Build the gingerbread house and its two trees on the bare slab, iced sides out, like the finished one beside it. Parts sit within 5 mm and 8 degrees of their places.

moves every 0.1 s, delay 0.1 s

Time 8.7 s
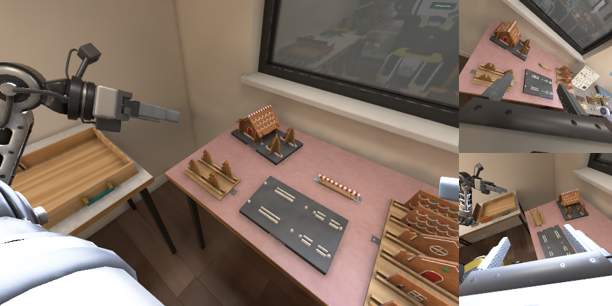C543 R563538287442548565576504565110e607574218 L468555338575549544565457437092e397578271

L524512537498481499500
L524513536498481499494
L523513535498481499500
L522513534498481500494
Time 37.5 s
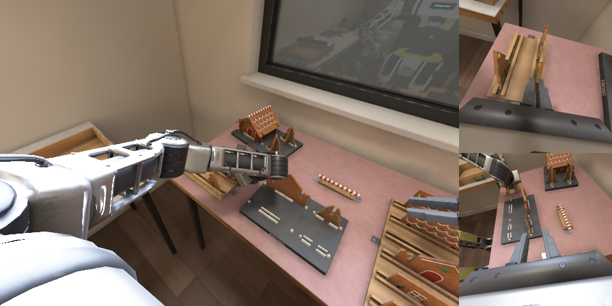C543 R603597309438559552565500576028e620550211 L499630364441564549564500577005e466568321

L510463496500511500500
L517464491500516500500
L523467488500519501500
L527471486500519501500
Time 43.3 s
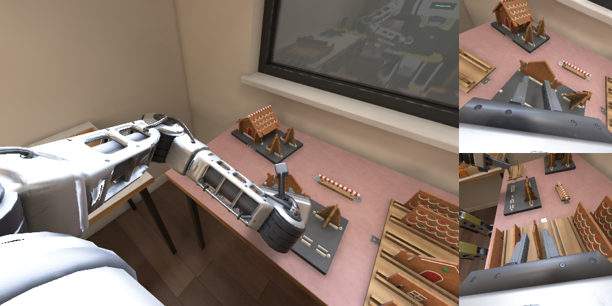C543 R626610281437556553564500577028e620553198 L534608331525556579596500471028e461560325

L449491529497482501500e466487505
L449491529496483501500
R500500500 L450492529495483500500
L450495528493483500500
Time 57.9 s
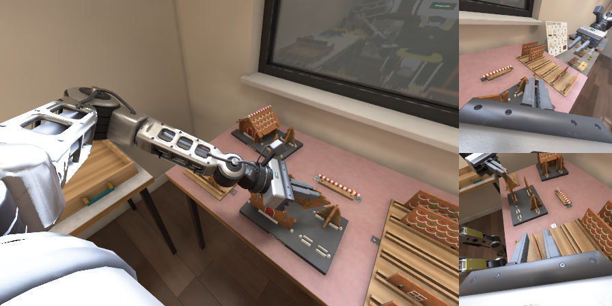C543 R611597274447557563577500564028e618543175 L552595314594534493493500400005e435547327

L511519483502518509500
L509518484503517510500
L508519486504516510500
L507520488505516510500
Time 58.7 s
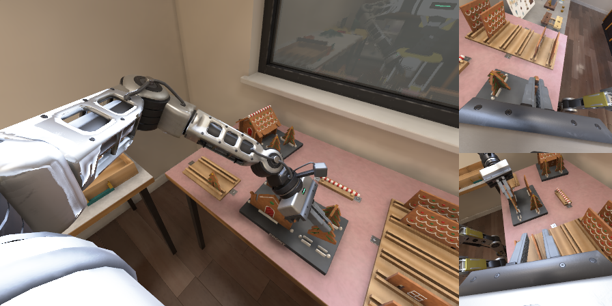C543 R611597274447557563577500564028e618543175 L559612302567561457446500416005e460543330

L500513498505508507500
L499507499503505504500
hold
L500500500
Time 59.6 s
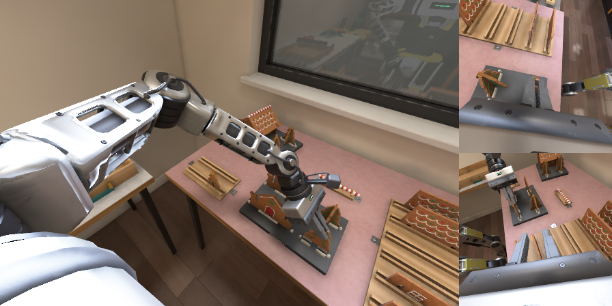C543 R611597274447557563577500564028e618543175 L559618301554571454435500424005e468542329

L500512500
L500508500
hold
hold
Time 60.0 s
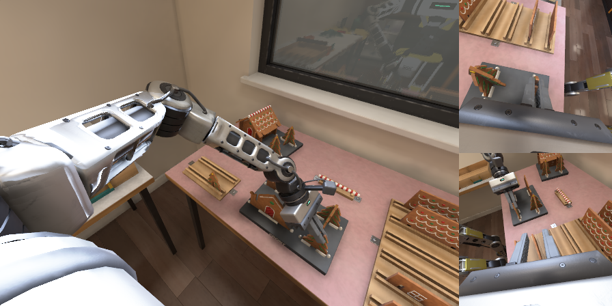C543 R611597274447557563577500564028e618543175 L559623301555570454435500424005e468546328

L500500500500500500523
hold
hold
hold
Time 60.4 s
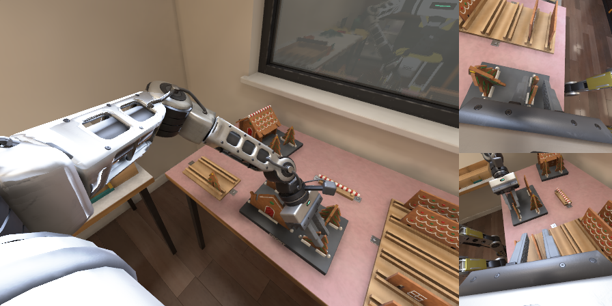C543 R611597274447557563577500564028e618543175 L559623301555570454435500424028e468546328

hold
hold
hold
hold
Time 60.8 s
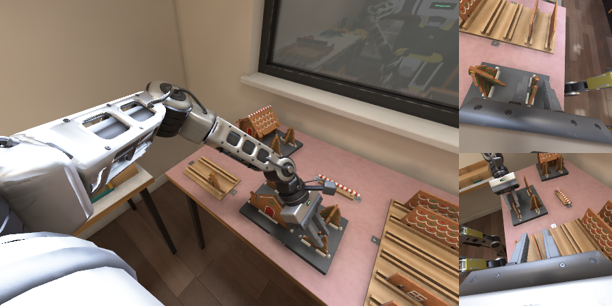C543 R611597274447557563577500564028e618543175 L559623301555570454435500424028e469546328

hold
hold
hold
hold
hold
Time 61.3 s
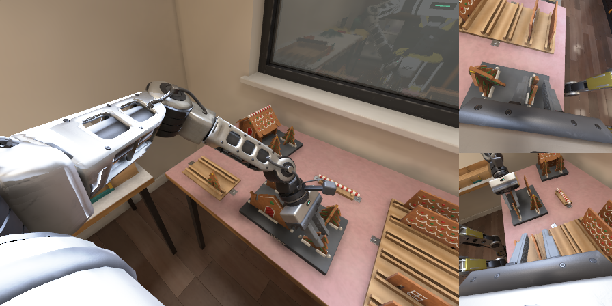C543 R611597274447557563577500564028e618543175 L559623301555570454435500424028e468546328

hold
L493489506499500499500
L489477509
L497466499496499495500
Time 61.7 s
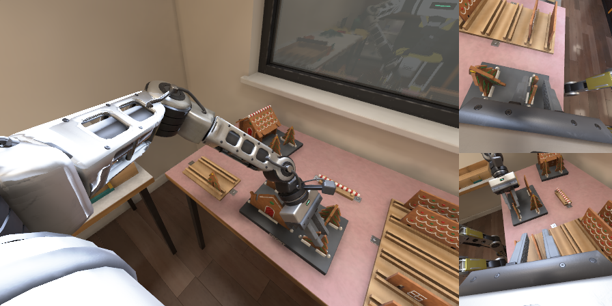C543 R611597274447557563577500564028e618543175 L558622302555570454435500424028e467545329

L509463483493500492500
L522473471493500492500
L530488463494500493500
L532504460496500495500
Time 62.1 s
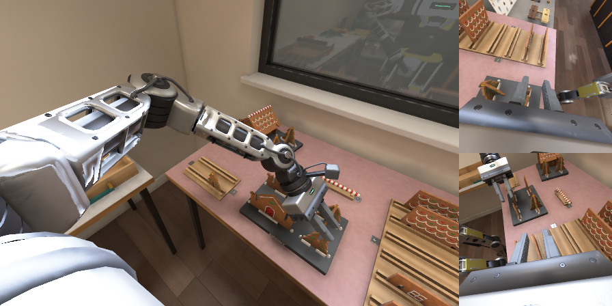C543 R611597274447557563577500564028e618543175 L561608296561561449436500423028e463543330

L531516463
L528526466500500500500
L525530470501500501500
L520528477
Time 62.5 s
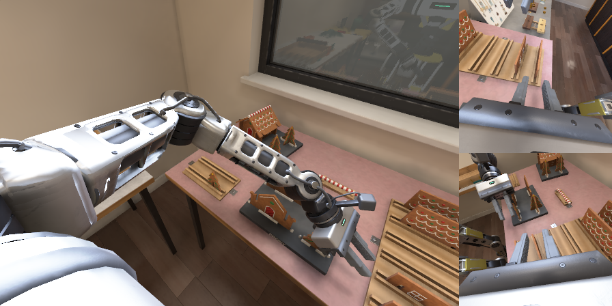C543 R611597274447557563577500564028e618543175 L575614280563556447436500424028e477550325

L514522484
L507512492
L502504498
hold
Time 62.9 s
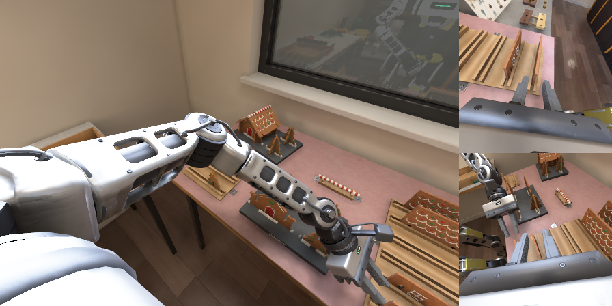C543 R611597274447557563577500564028e618543175 L581623273563557447436500424028e485557319

hold
L505505496
L510510491
L512511489
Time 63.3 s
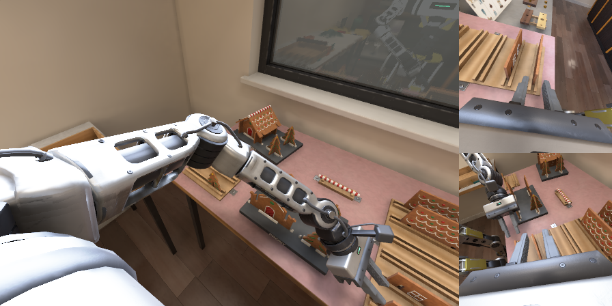C543 R611597274447557563577500564028e618543175 L582624273563557448436501423028e486558318

L511509492
L509508493
L507506494
L504504496
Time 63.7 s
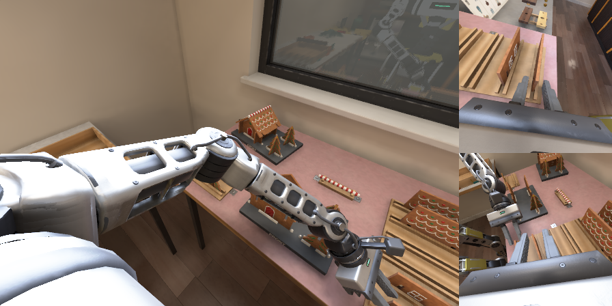C543 R611597274447557563577500564028e618543175 L587628268563557447436500423028e491562313

hold
hold
L500500500500500500471
hold
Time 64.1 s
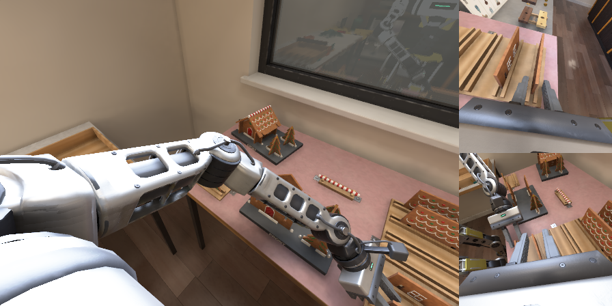C543 R611597274447557563577500564028e618543175 L588629267563557447436500423028e492563312

hold
hold
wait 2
L498485502500499499500
L493469504499499497500
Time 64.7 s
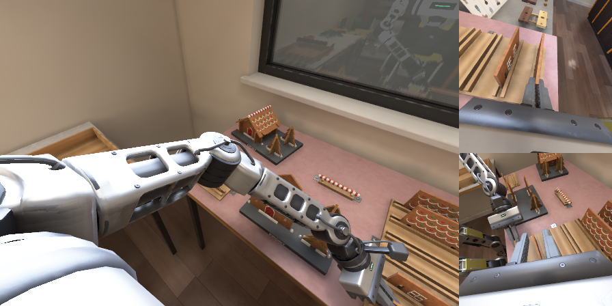C543 R611597274447557563577500564028e618543175 L588629267563557447436500423005e492563312

L481462511499497492500
L470462517498493489500
L463465522498488488500
L461470525499485490500
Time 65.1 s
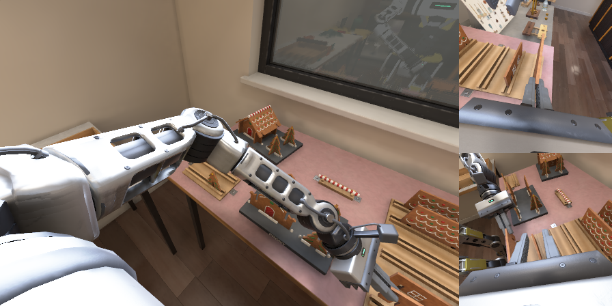C543 R611597274447557563577500564028e618543175 L580615272572550451441506420005e481554322

L463477525500483493500e459479516
L467481525500482495500e466479511
L470486525500481497500e472482507
L472488525500481499500e477482505
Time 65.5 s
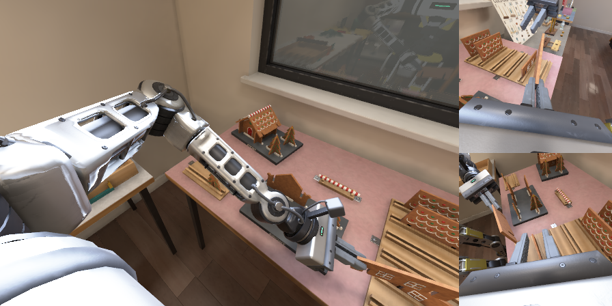C543 R611597274447557563577500564028e618543175 L564604283587540471464511408005e463545330

L475491523500481500500e480488503
L478493522500480501500e485491502
L480494522499480502500e486495501
L481496521499481502500e485504499
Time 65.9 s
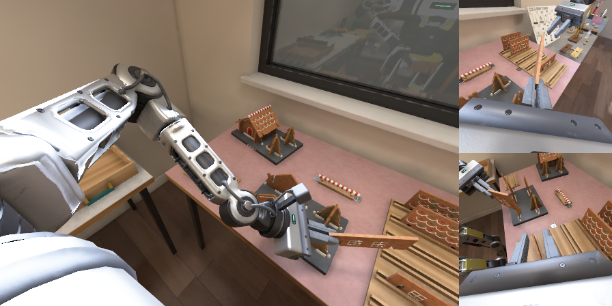C543 R611597274447557563577500564028e618543175 L553599293592540497492511401005e454539331

L483497521498481502500e488507498
L485498520498481503500e493505499
L486500519497481503500e498504499
L487502519497481503500
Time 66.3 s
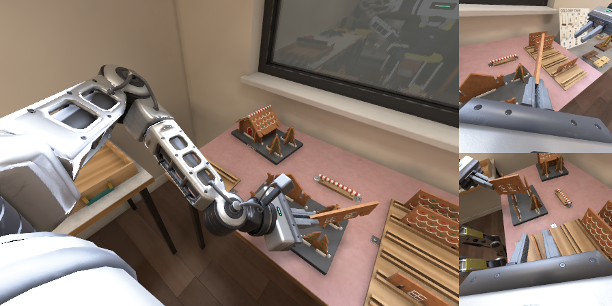C543 R611596274447557563577500564028e618543175 L545598302587544522520509402005e449540331

L489503519497481503500
L491506518496481503500
L494509516496481502500
L495512514496481502500
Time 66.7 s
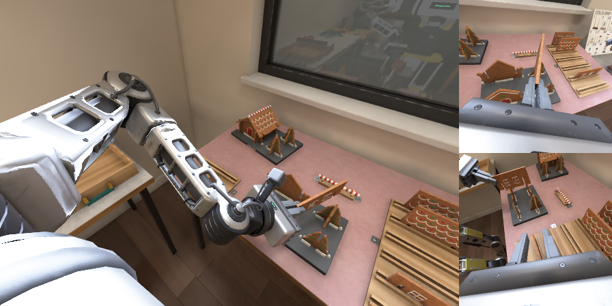C543 R611597274447557563577500564028e618543175 L540599310576549543547505412005e450543331

L496514510495481502500
L497514507495482502500
L498512504496485501500
L499509502497489501500
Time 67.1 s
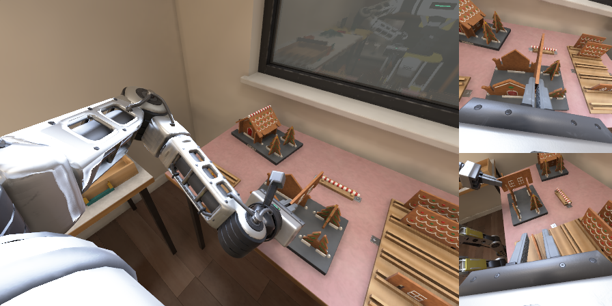C543 R611597274447557563577500564028e618543175 L538605315560555558569501428005e457550329

L500505501499494500500
L500501500500498500500
hold
hold
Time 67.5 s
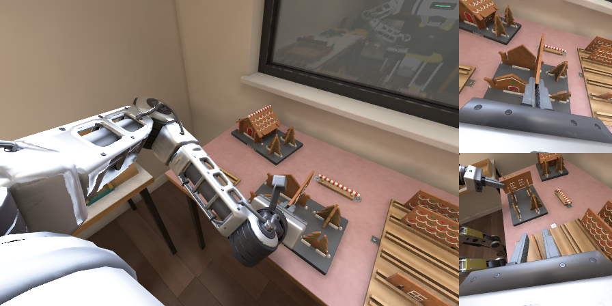C543 R611597274447557563577500564028e618543175 L538608315553557563577500436005e460553328

L500511500
L499521500501500499500
L500524499
L500521499
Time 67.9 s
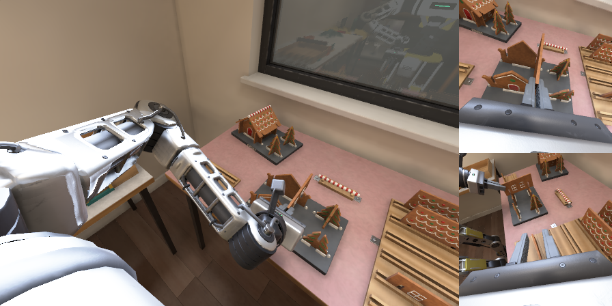C543 R611597274447557563577500564028e618543175 L538612315553557563577500436005e460556327

L500515500
L498510501
L499508501
L499508500
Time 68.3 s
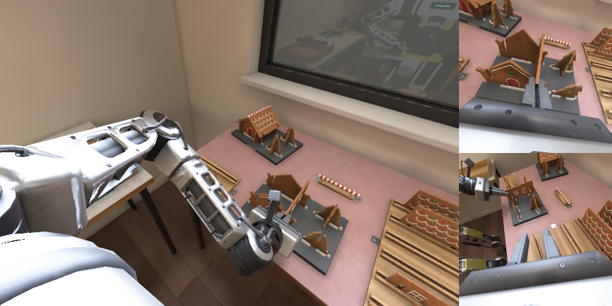C543 R611597274447557563577500564028e618543175 L538619315553556563577500436005e460559326

L500505500
L500502500
hold
hold
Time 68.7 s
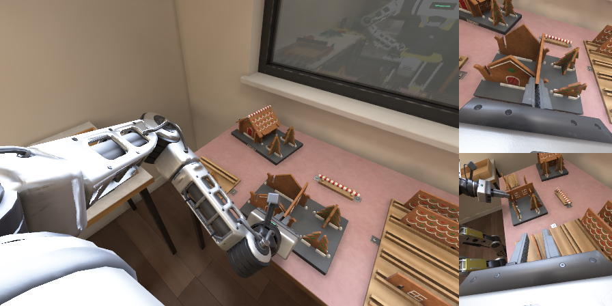C543 R611597274447557563577500564028e618543175 L538621315553556563577500436005e460561325

L500508500e504502499
L500515500
L501515500
L500511500500500500523
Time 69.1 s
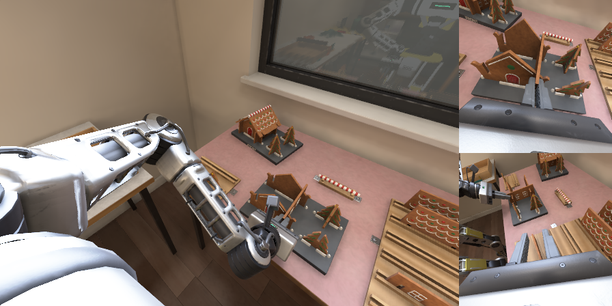C543 R611597274447557563577500564028e618543175 L538624315553556563577500436005e461561325

L500506500
L500502499
hold
hold
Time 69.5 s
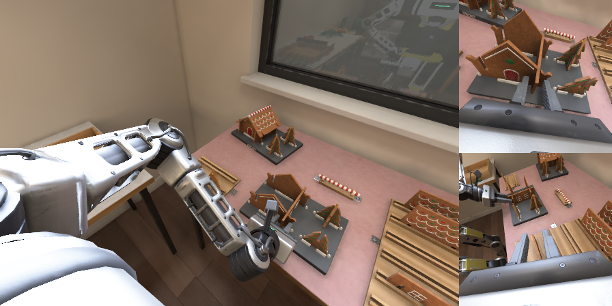C543 R611596274447557563577500564028e618543175 L538627315553556563577500436028e462563324

hold
L493490492499499500500
L487479487497498501500
L490469496492496503500
L495465509487495505500
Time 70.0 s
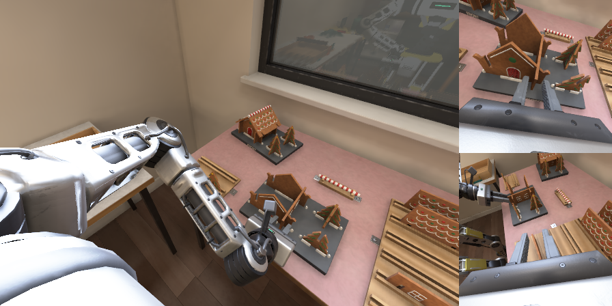C543 R611596274447557563577500564028e618543175 L535623312552558563577499437028e460562324

L491462521488500505500
L483462528492506504500
L474467532497512501500
L469475531501516499500
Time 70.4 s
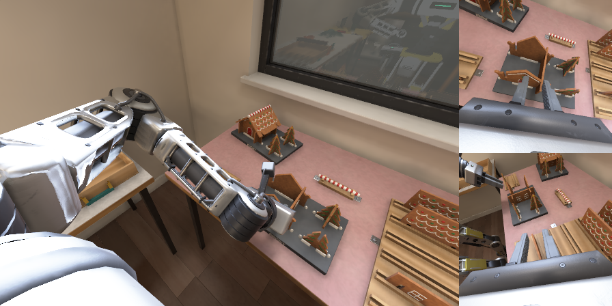C543 R611597274447557563577500564028e618543175 L530607319548570553577495437028e448546330

L467483528504518497500
L469487525506519496500
L471492521506518496500
L473495519506518495500
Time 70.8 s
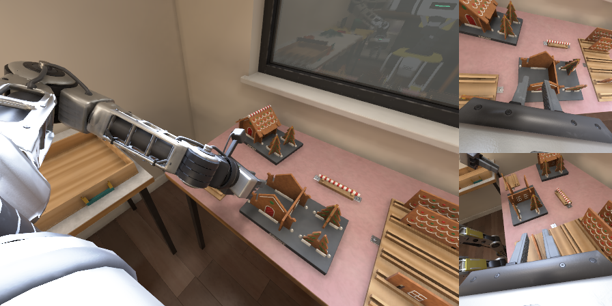C543 R611596274447557563577500564028e618543175 L517599332562566542559496419028e417535322

L477497515505516495500
L482497511504513495500
L491498506503507497500
hold
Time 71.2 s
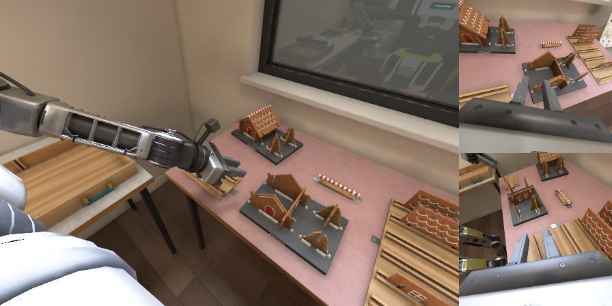C543 R611596274447557563577500564028e618543175 L507597338575559531538499408028e402532311

hold
L500500500500500500500 B500500501
B496500510
B489500525
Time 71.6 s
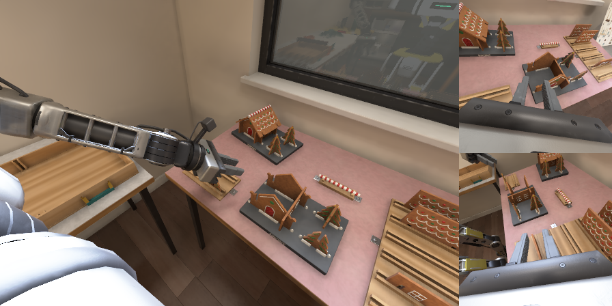C543 R611597274447557563577500564028e618543174 L506597339576557530537500407028e401532311

R499499500500500499500 L499500499 B481499542
R498499500 L498500499 B475499555
B472499564
L499500500 B471498567
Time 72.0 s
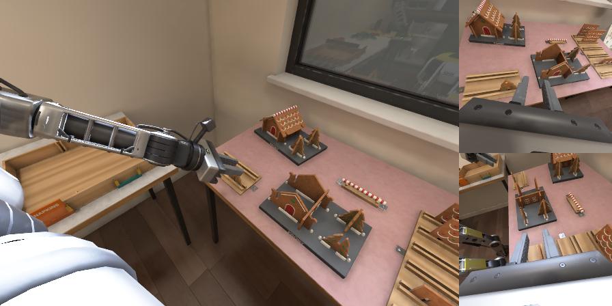C543 R611596275448557563577500564028e618543173 L506597339576557530537500407028e404532314

B472498564
R500500500 B475499556
B481499543
B489499526
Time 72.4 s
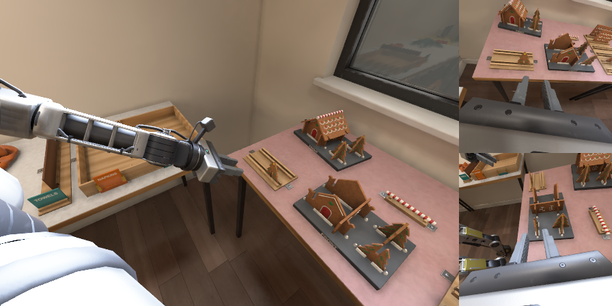C543 R611596275448558563577500564028e618543174 L506597339576557530537500407028e403532313

R502501500 L502500500
R502501499 L503500500
hold
hold
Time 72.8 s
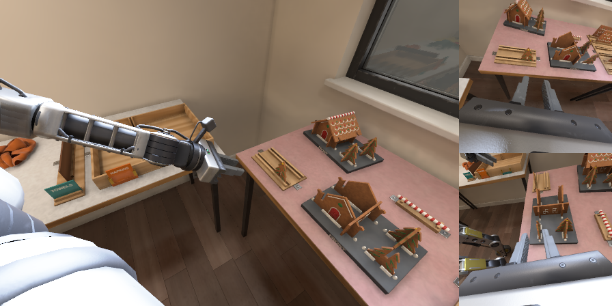C543 R611597274448558563577500564028e618543175 L506597339576557530537500407028e401532310

hold
hold
R508502491501500501500
R518505480503500502500
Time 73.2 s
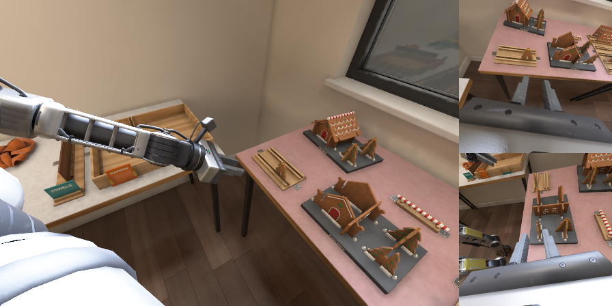C543 R611597274448557563577500564028e618543174 L506597339576557530537500407028e401532310

R526511473505500503500
R530517470505500503500
R531519466504500502500
R530519464503501501500
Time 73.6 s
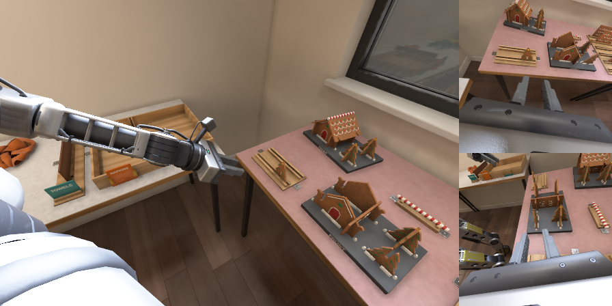C543 R623602262446551567577499564028e617542172 L506597339576557530537500407028e401532310

R529519462501502500500
R527520461499503499500
R526519460497505498500
R525519458495506497500
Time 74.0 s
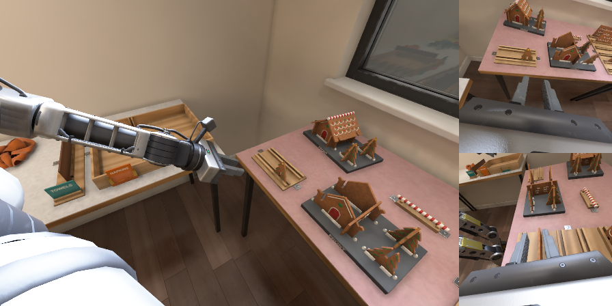C543 R635610246448551569579498561028e616543170 L506597339576557530537500407028e401532310

R525519458493506495500
R523519460492507495500
R517519468492506496500
R511517478494505497500
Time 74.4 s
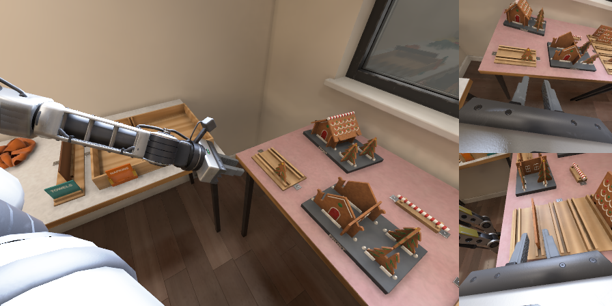C543 R645618228459560568585498553028e615541168 L506597339576557530537500407028e401532310

R505510490
R502504497498501499500
R500501500
hold
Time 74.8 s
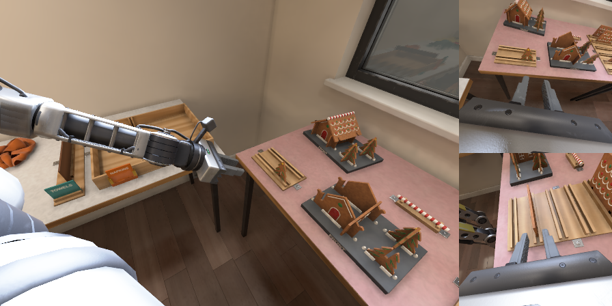C543 R647622224463565567587499550028e615541168 L506597339576557530537500407028e401532310

R499500501
R496505506
R493510511
R493512513
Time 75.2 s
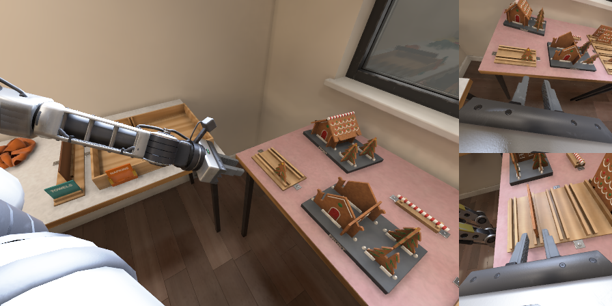C543 R646623226462565566586499550028e615541168 L506597339576557530537500407028e401532310

R494511511
R495509509
R495507508
R498504505
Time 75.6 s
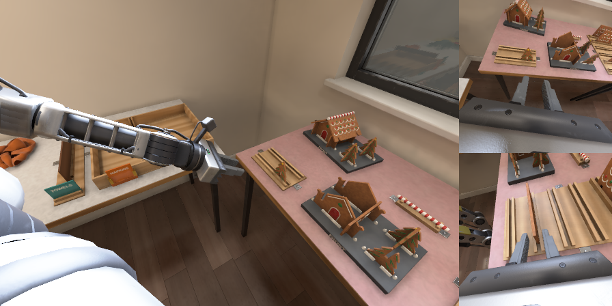C543 R644628230462565566586499550028e615545169 L506597339576557530537500407028e401532310

hold
hold
R500500500500500500472
hold
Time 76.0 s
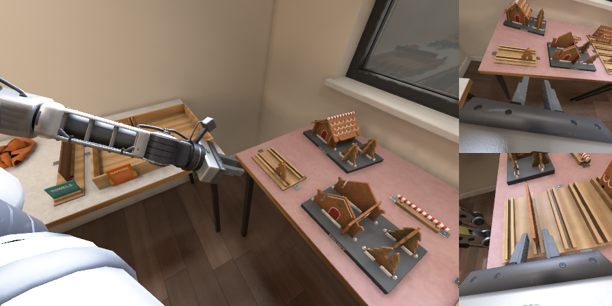C543 R643629231462565566587499550028e615546170 L506597339576557530537500407028e401532310

hold
hold
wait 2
R497489505500501500500
R493477512501503500500
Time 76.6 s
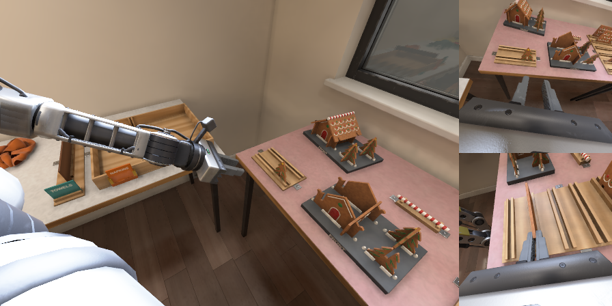C543 R643629231462565566587499550005e615546170 L506597339576557530537500407028e401532310

R486470524502508500500
R480470534503513501500
R477473539503516502500
R477475541504518502500
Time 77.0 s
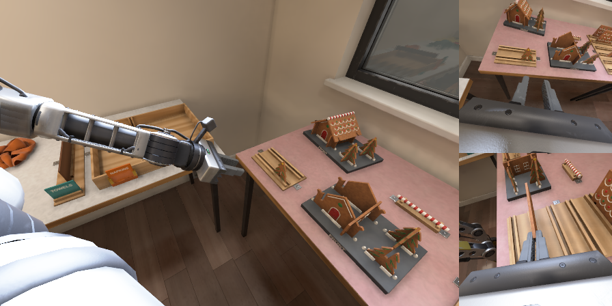C543 R638618241470563572592498540005e615533166 L506597339576557530537500407028e401532310

R476476542504519501500
R475478542503519500500
R474480542502518500500
R474481541502518500500
